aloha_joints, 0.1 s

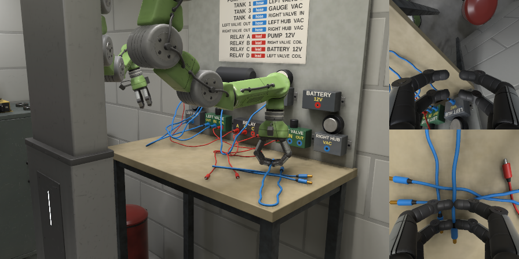R joints 6 -19 60 53 135 121 14, 446 -252 28, -8 -5 -99, -47 88 -1, 0, tips 19 -8 130, 18 8 131, -18 8 129, -18 -9 129. L joints 42 4 51 51 64 -130 -121, 490 468 133, 22 -19 -96, 65 76 0, 14, tips 19 15 130, 18 -15 130, -18 -15 130, -18 15 130. Torso joints 824. Base. Camera -517 -888 395, 68 70 -21, 72 -70 0
[0.735, 0.076, 0.881, 0.894, 1.119, -2.263, -2.117, 0.11, 0.019, 0.015, 0.130, 0.018, -0.015, 0.130, -0.018, -0.015, 0.130, -0.018, 0.015, 0.130, 0.108, -0.339, 1.040, 0.931, 2.355, 2.112, 0.245, 0.00, 0.019, -0.008, 0.130, 0.018, 0.008, 0.131, -0.018, 0.008, 0.129, -0.018, -0.009, 0.129, 0.824, 0.000, 0.000, 0.000]

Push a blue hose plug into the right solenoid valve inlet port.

[0.735, 0.076, 0.881, 0.894, 1.119, -2.263, -2.117, 0.11, 0.019, 0.015, 0.130, 0.018, -0.015, 0.131, -0.018, -0.015, 0.131, -0.018, 0.015, 0.130, 0.106, -0.220, 1.048, 0.873, 2.358, 2.237, 0.327, 0.00, 0.018, 0.007, 0.119, 0.018, -0.016, 0.113, -0.018, -0.013, 0.114, -0.018, 0.013, 0.114, 0.824, 0.000, 0.000, 0.000]
